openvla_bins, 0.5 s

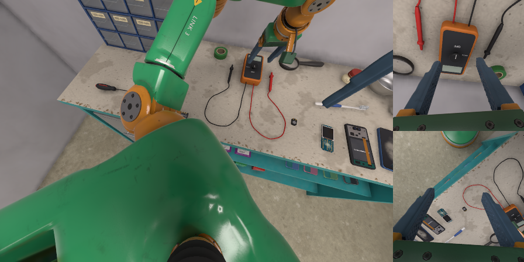R 194 -4 144, 0 38 92, -50 -80 33, 80. L 226 -254 463, 3 0 100, -100 2 3, 59. Camera 434, 0 -38 -92

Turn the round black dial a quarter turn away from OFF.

128 139 155 128 128 128 255 129 128 128 129 128 128 188
